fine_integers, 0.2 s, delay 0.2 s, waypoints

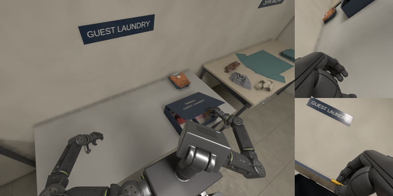R 313 -527 259, 62 34 -71, 75 0 66, 4, tips 12 28 105, 17 44 104, 4 46 105, -11 46 102, -23 45 91. L 496 297 163, 0 0 -100, -43 90 -1, 34, tips 13 -16 105, 18 -63 105, 3 -62 105, -11 -63 102, -23 -65 92. Base. Camera 29 197 1116, 55 -32 -77, -46 -89 5
31303,-52729,25941,17673,20164,10460,410,1222,2813,10471,1714,4368,10408,358,4598,10527,-1052,4592,10238,-2344,4480,9112,49587,29716,16273,-6881,30623,-78,3399,1267,-1592,10468,1756,-6275,10486,324,-6228,10520,-1059,-6293,10211,-2289,-6455,9180,0,0,0

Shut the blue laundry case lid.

29201,-52688,21342,16980,19990,11361,0,1522,4013,10071,1769,4318,10342,379,4412,10531,-1039,4320,10140,-2352,4511,9153,49575,29737,16268,-7065,30585,-106,3412,1298,-1612,10462,1754,-6279,10483,322,-6233,10516,-1043,-6238,10205,-2323,-6420,9127,-25,-46,7
